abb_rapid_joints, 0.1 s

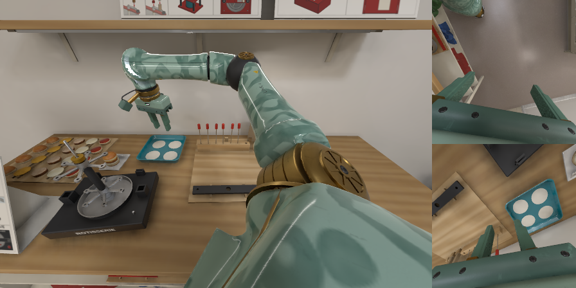R joints 121 52 -112 86 135 -114 148, 515 -378 1149, 3 -14 -99, 98 18 0, 40. L joints 124 63 -97 50 149 -150 48, 449 601 1245, 0 0 -100, -1 100 0, 110. Torso joints 382. Base. Head -59 38. Camera 95 -74 1432, 40 -68 -61, -86 -51 0
T_ROB_R: MoveAbsJ [121.0,52.3,-111.8,86.0,135.4,-114.1,147.8], vmax, fine, tool0;
T_ROB_R: g_MoveTo 39.9;
T_ROB_L: MoveAbsJ [124.2,62.9,-96.6,50.0,148.6,-149.6,47.6], vmax, fine, tool0;
T_ROB_L: g_MoveTo 110.0;
Set_torso [382.0];
Set_base [0.0,0.0,0.0];
Set_head [-59.2,37.8];

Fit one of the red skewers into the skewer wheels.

T_ROB_R: MoveAbsJ [119.8,57.4,-112.9,88.9,130.7,-112.5,148.2], vmax, fine, tool0;
T_ROB_L: MoveAbsJ [124.1,62.9,-96.5,49.9,148.4,-149.5,47.5], vmax, fine, tool0;
Set_base [0.0,-0.1,0.0];
Set_head [-59.1,37.8];
